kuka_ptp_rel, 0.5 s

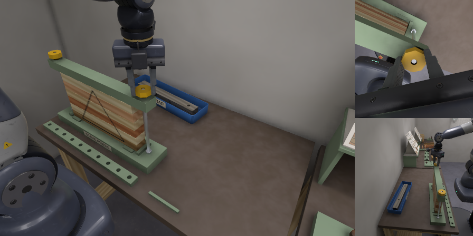R joints 3 5 103 0 72 -44, 372 -15 1065, 0 0 -100, 67 -74 1, 38. Torso joints 499. Base. Camera 26 -363 1363, 64 45 -62, 58 -81 2

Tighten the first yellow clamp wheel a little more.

PTP_REL {A1 -0.01, A2 0.08, A3 -0.06, A4 -0.04, A5 0.08, A6 20.00}
GRIP(27.9)
